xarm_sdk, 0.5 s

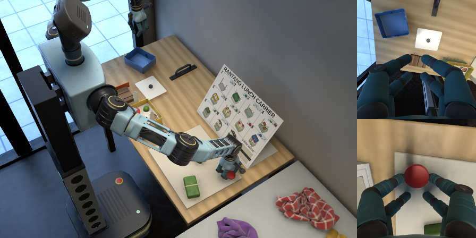R 490 -435 828, 5 0 -100, -99 -10 -5, 37, tips 19 -27 130, 19 27 131, -19 19 129, -19 -18 129. L 464 303 1146, 0 0 -100, 17 -99 0, 15, tips 19 15 131, 19 -15 131, -19 -15 131, -19 15 131. Base. Camera -182 -1055 2312, 34 53 -78, 84 -54 0
right.set_servo_cartesian([489.6, -435.2, 827.8, -177.0, -0.1, -84.5])
right.set_gripper_position(285)
right.move_thumb(18.8, -26.5, 130.5)
right.move_index(18.6, 27.2, 130.6)
right.move_middle(-18.6, 19.1, 129.2)
right.move_ring(-18.6, -18.5, 129.1)
left.set_servo_cartesian([464.2, 303.1, 1146.2, 179.9, -0.1, 9.6])
left.set_gripper_position(111)
left.move_thumb(18.6, 15.3, 130.8)
left.move_index(18.6, -15.5, 131.2)
left.move_middle(-18.6, -15.2, 131.5)
left.move_ring(-18.6, 15.0, 130.9)
base.move(0.0, 0.0, 0.0)

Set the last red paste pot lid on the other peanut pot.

right.set_servo_cartesian([472.6, -367.7, 895.4, -177.2, 0.0, -93.8])
right.set_gripper_position(175)
right.move_thumb(18.8, -23.0, 130.5)
right.move_index(18.6, 22.7, 130.7)
right.move_middle(-18.6, 21.8, 130.3)
right.move_ring(-18.6, -22.4, 130.4)
left.set_servo_cartesian([463.9, 302.9, 1146.3, 179.9, 0.0, 9.6])
left.set_gripper_position(112)
left.move_thumb(18.5, 15.9, 130.9)
left.move_index(18.6, -15.4, 131.3)
left.move_middle(-18.6, -15.1, 131.5)
left.move_ring(-18.6, 15.1, 130.9)
